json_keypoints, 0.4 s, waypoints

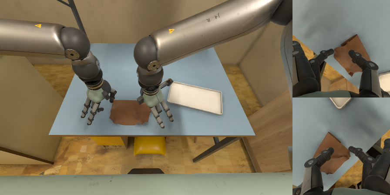R 430 -27 76, 12 -6 -99, -80 -59 -7, 38, tips 0 -29 145, 23 102 129, 0 27 147, -23 100 131. L 441 175 75, 4 0 -100, 74 -67 3, 38, tips 0 29 145, 23 -101 130, 0 -27 147, -23 -103 129. Base. Camera 127 0 577, 57 -1 -82, -1 -100 0
{"right": {"points": [415.2, -19.9, 194.5, 453.6, -9.5, 77.5, 406.8, -44.1, 73.6], "thumb": [0.0, -28.8, 145.1], "index": [23.0, 102.2, 128.9], "middle": [0.0, 27.2, 147.0], "ring": [-23.0, 100.3, 131.3]}, "left": {"points": [435.8, 175.3, 194.7, 462.7, 155.9, 75.8, 419.5, 194.7, 73.8], "thumb": [0.0, 28.8, 144.8], "index": [23.0, -101.3, 130.4], "middle": [0.0, -27.0, 146.8], "ring": [-23.0, -102.5, 129.1]}, "base": [0.0, 0.0, 0.000]}

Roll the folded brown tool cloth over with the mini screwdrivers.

{"right": {"points": [441.1, -20.8, 187.8, 474.5, -19.0, 68.9, 417.0, -30.1, 67.0], "thumb": [0.0, -28.7, 145.1], "index": [23.0, 102.3, 128.8], "middle": [0.0, 27.6, 146.9], "ring": [-23.0, 103.8, 127.9]}, "left": {"points": [454.1, 170.3, 186.7, 483.6, 162.4, 67.1, 428.4, 179.2, 66.3], "thumb": [0.0, 29.2, 144.7], "index": [23.0, -102.8, 129.4], "middle": [0.0, -26.9, 146.8], "ring": [-23.0, -102.3, 129.4]}, "base": [0.0, 0.1, 0.000]}
